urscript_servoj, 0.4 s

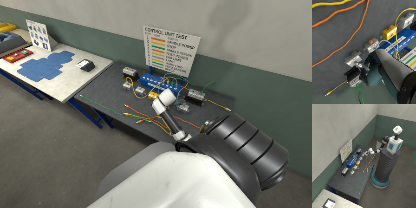R joints -5 10 115 -24 -97 -50, 310 -408 136, -27 -83 -50, 70 19 -69, 2, tips 18 35 106, 19 58 106, 6 46 63, -10 43 56, -22 42 51. Torso joints 438. Base. Head -33 55. Camera 51 -43 730, 48 -31 -82, -54 -84 0
servoj([-0.0815, 0.1763, 2.0148, -0.4135, -1.6979, -0.8792])
rq_move(249)
set_thumb([0.018, 0.035, 0.106])
set_index([0.019, 0.058, 0.106])
set_middle([0.006, 0.046, 0.063])
set_ring([-0.010, 0.043, 0.056])
set_little([-0.022, 0.042, 0.051])
set_torso([0.438])
set_base([0.000, 0.000, 0.0000])
set_head([-0.5757, 0.9592])

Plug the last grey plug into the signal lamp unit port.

servoj([-0.0793, 0.0281, 1.9316, -0.7035, -1.4328, -0.7357])
rq_move(255)
set_thumb([0.020, 0.052, 0.096])
set_index([0.022, 0.043, 0.097])
set_middle([0.007, 0.045, 0.062])
set_ring([-0.011, 0.043, 0.056])
set_little([-0.022, 0.042, 0.050])
